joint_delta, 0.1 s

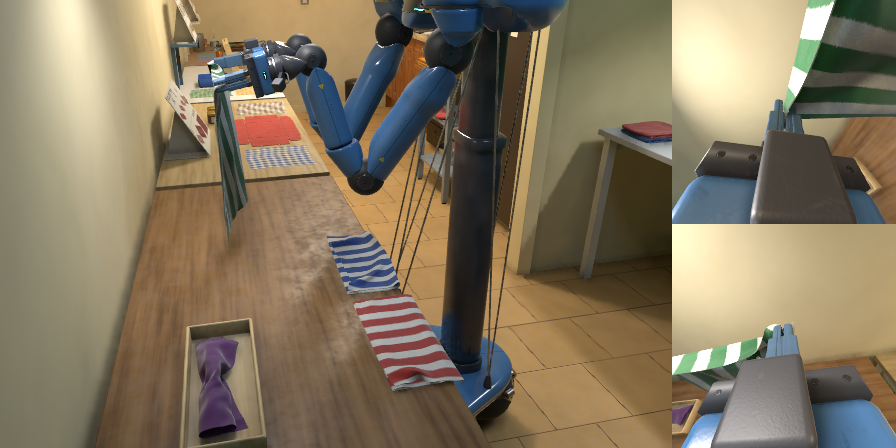R joints -19 25 137 -19 -81 6, 604 -113 1300, 99 0 -13, 0 -100 0, 2. L joints -17 26 137 -15 -85 -83, 607 118 1285, 98 -3 -21, -21 -4 -98, 6. Torso joints 688. Base. Camera 602 1481 1540, -17 -89 -42, -98 20 -2

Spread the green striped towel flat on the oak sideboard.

R503499500502500500499 L489509498475491483494
